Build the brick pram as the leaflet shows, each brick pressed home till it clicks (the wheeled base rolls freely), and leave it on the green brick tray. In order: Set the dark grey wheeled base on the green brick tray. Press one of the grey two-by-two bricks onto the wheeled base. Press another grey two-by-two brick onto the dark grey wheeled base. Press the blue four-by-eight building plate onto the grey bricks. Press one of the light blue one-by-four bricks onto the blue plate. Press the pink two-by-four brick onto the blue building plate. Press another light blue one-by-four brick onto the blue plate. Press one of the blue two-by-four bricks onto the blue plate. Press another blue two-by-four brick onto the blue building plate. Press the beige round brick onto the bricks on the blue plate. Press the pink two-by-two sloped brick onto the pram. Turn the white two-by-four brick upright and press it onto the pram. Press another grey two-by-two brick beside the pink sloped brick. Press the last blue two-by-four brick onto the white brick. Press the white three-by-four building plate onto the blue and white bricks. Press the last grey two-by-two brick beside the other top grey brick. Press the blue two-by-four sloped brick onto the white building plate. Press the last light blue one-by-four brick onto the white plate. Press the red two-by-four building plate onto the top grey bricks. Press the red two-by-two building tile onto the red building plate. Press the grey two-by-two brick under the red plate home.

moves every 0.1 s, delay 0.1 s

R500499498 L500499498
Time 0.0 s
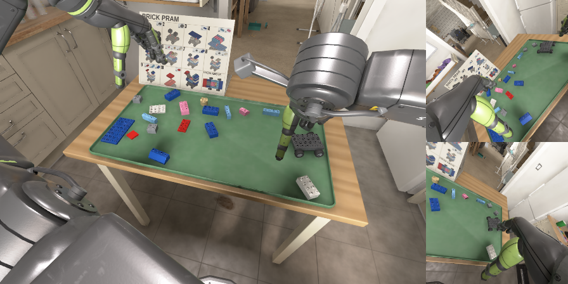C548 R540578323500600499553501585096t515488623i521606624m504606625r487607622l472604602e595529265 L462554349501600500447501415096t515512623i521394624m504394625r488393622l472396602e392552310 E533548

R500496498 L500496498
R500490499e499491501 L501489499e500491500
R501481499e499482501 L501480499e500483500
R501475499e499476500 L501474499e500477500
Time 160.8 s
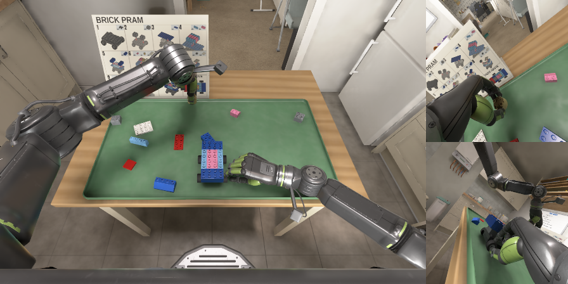C555 R512641316431570518432429518004t515533625i516560625m506544574r490540566l479539560e610607251 L483617371500600500504500400024t515473624i524434625m506434625r490459557l479460552e418579306 E500555

L518500437499501500500e497510495
L519500437r500499499l500499499e503511496
L519501437499501500500e509513497
L519500438e514513499
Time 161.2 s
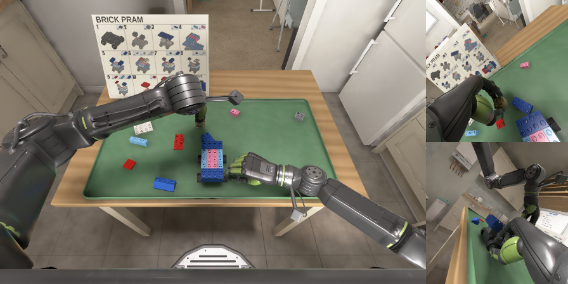C555 R512641316431571518432429518004t515533625i516560625m506544574r490540566l479539560e609607251 L491617345500600501503501400023t515473624i525435625m507434625r490458556l478459551e418584304 E500555

L517503443499501501500m499515493r500499499
L515504451
L510509469499501500500
L504513487
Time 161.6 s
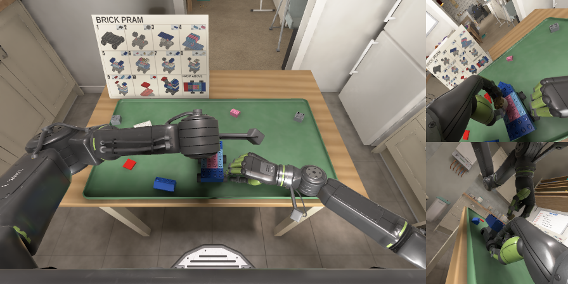C555 R512641316431570518432429518004t515533625i515561625m506544574r490540566l479539560e609607251 L498619323499600500502500400023t515473624i525435625m507434625r490457556l478458551e425589304 E500555

L500510497
L499503499
Ri501489498
L500499499
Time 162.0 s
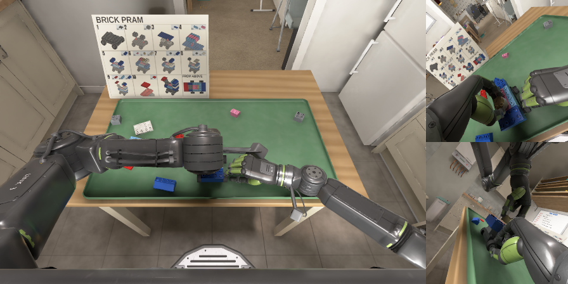C555 R512641316431570518432429518004t515533625i515560625m506544574r490540566l479539560e609607251 L499622321499600500501500400023t515473624i525435625m507434625r490457555l478458551e425591303 E500555

Lt505467487
hold
hold
Ri502490496 L499500499501497499500
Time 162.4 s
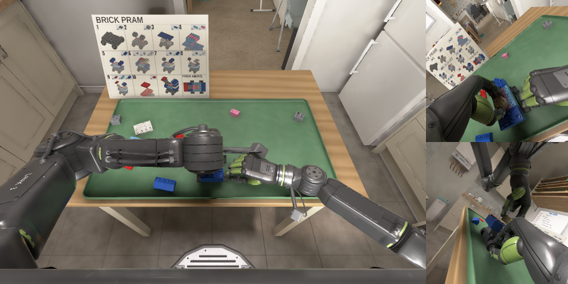C555 R512641316431570518432429518004t515533625i515560626m506544574r490540566l479539560e609607251 L499622321499600500501500400023t515473624i525435625m507434625r490457555l478458551e424591303 E500555

L499501499501494498500
Ri501490496 L499502499
L499502499
L499502499
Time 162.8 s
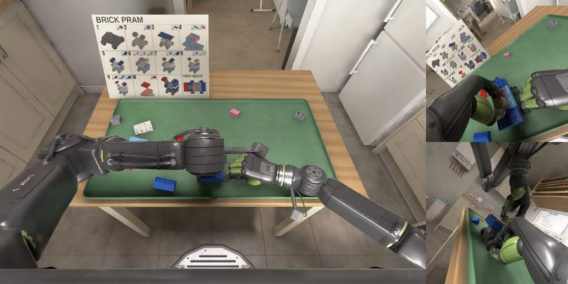C555 R512641316431570518432429518004t515533625i515560625m506544574r490540566l479539560e609607251 L499623321501600500506500400023t515473624i525435625m507434625r490457555l478458551e425592302 E500555

L499502499
hold
hold
hold
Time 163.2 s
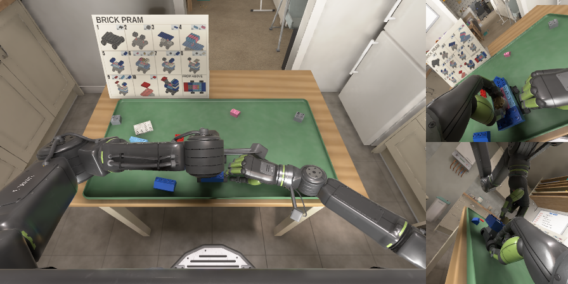C555 R512641316431570518432429518004t515533625i516560625m506544574r490540566l479539560e609607251 L499623321501600501506500400023t515473624i525435625m507434625r490457555l478458551e425593302 E500555

hold
Ri501491497 Lt506467487i496518494m499515494
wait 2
L500502499
L500504499
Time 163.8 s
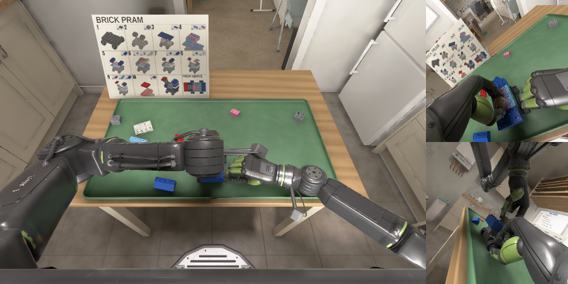C555 R512641316431570518432429518004t515533625i516560625m506544574r490540566l479539560e609607251 L499624321501600501506501400023t515473624i524435625m506434625r490457555l478458551e425593302 E500555

L500507499
L499510499
L499509499
hold
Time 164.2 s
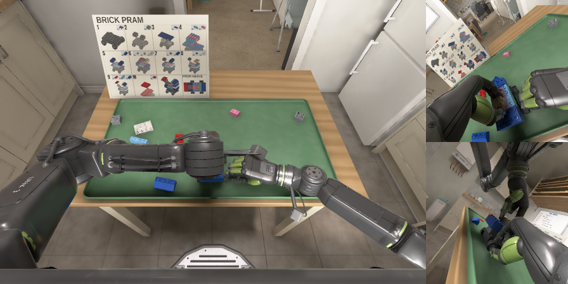C555 R513641316432571518432429518004t515533625i516560625m506544574r490540566l479539560e610607252 L499625322502600501506501400023t515473624i524435625m506435624r490457555l478458551e425593302 E500555

L500503499
L499499499e501497502
Ri501491498 Le501497502
hold
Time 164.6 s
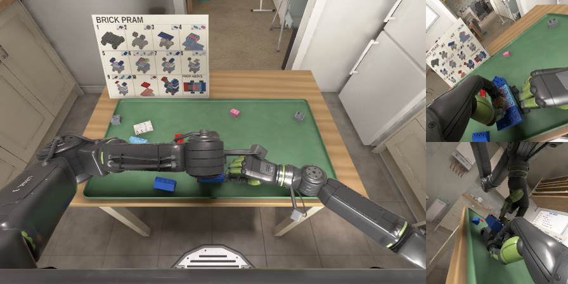C555 R512641316431570518432429518004t515533625i515560625m506544574r490540566l479539560e609607251 L498624321501600501506500400023t516473624i524435625m506434625r490457555l478458551e425592302 E500555

L500499499
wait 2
Lt505474492i498514496m499511496
Lt501491498i499505499m500504499
Lt500501500i500499500m500499500
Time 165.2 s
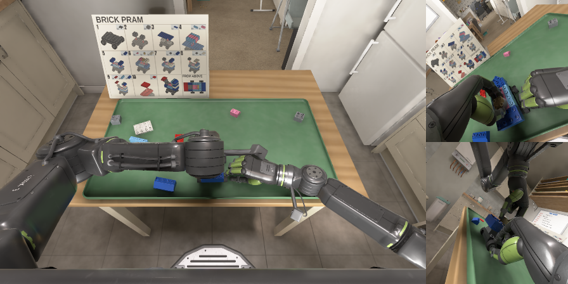C555 R513641316431571518432429518004t515533625i515560626m506544574r490540566l479539560e610607251 L499624321501600500506500400024t515473624i524434626m506434625r490457555l478458551e425592302 E500555

Lt500503500i500497500m500497500
Ri501490497 Lt500505500i500495500m500495500
Lt500510500i500489500m500489500r500500503l500501504
Lt500508500i499492500r500501504l500501503
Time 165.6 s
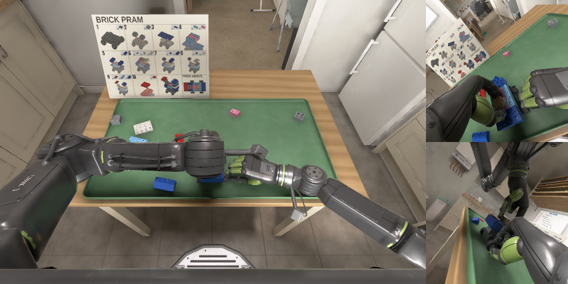C555 R512641316431570518432429518004t515533625i515561626m506544574r490540566l479539560e609607251 L499624321501600500506500400036t515479625i524428626m506428625r490457556l478459551e425592302 E500555

Lt500504500m500496500r500502507l501502506
Lr500501503l500500503
Lt500499500r500500502l500500503
R500503499 Lr500500502l500500502
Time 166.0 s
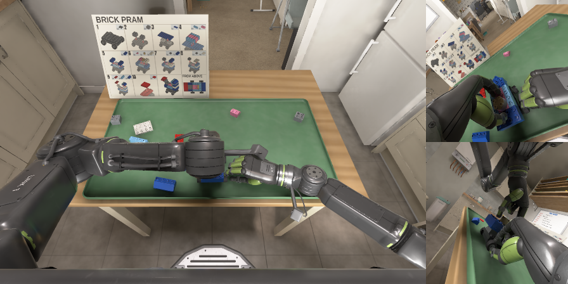C555 R512641316431570518432429518004t515533625i515560626m506544574r490540566l479539560e609607251 L499624321501600500506500400044t515483625i523423626m506424625r490459562l478460557e425592302 E500555

R500500499 L499494500
R501497498 L499489500
R506493497i501491497 L499484499r500500502l501500501
R511490497i501494497 L499483498e504487507
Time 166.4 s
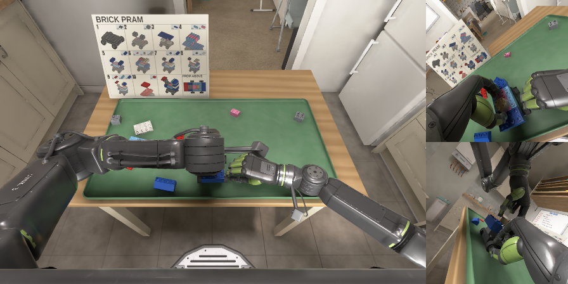C555 R514640315432571518431430518000t515533625i517553624m506544574r490540566l479539560e611605250 L499620321501600500507500400044t515483625i523423626m506424625r490459564l478460558e426591303 E500555

R512488496i500501500 L500488498e502488507
R510489496i499508502 Lr500501501l500501501
R505494497i499508503
Ri499506502
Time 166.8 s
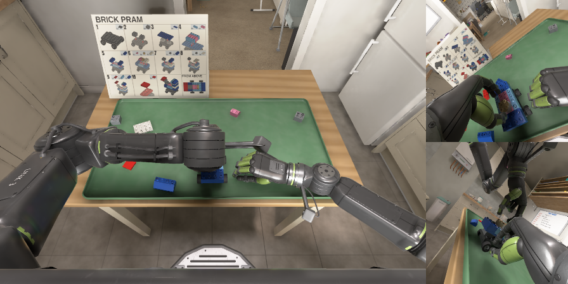C555 R518636314432571518431430518002t515533625i516557624m506544574r490540566l479539560e614602249 L499617321501600500506500400044t515483625i523423626m506424625r490460566l479461560e426588305 E500555

hold
hold
hold
Le502509495
Le506520489
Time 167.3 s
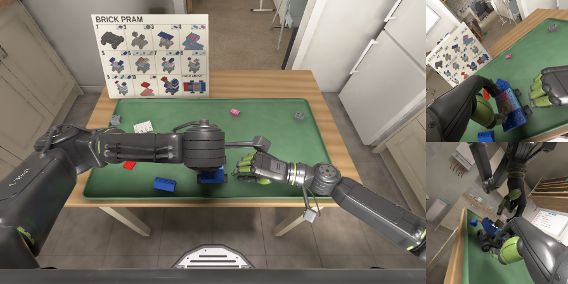C555 R518636314432571518431430518003t515533624i516559625m506544574r490540566l479539560e614602249 L499618321501600500506500400044t515483625i523423626m506424625r490460566l479461560e426589304 E500555

Le506520489
hold
L499499500
hold
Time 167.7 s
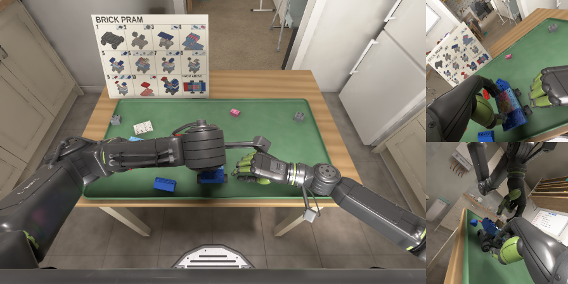C555 R518636314432571518431430518003t515533624i516559625m506544574r490540566l479539560e614602249 L499618321501600500506500400044t515483625i523423626m506424625r490460566l479461560e427595301 E500555

hold
hold
R499492500t500489500i499512500 L498492498t500488500i500513500m500511500e500493504
R499485503500500498500t500482500i499519500 L497486498500503500500m500512500e495483509
R499482516498501494500 L490486496501513500500t500488500i500514500m500512500e476473508
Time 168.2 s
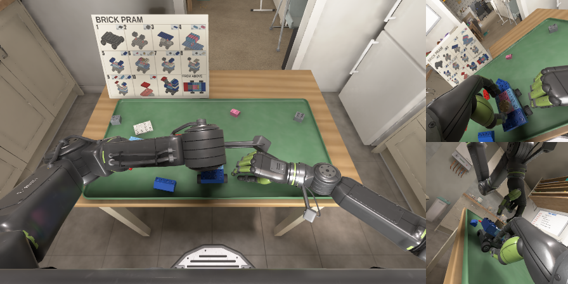C555 R518634315432571518431430518011t515528625i515565625m506544574r490540566l479539560e615600250 L498616321501600500506500400033t515477625i523430626m506429625r490460566l479461560e426591303 E500555

R499484532497502489500 L481491492501523500500t500496500m500505500e456474499
R499489546495503485500e499478549 L475495491502529499500t500496500m500504500e443480486
R499494553494505481500e491478553 L474498492504532498500t500499499i500502499m500501500e438485474
R499495555493506480500e485476555 L475500498507534497500t501489497i499506498m500506498r500500499l500499498e436485464
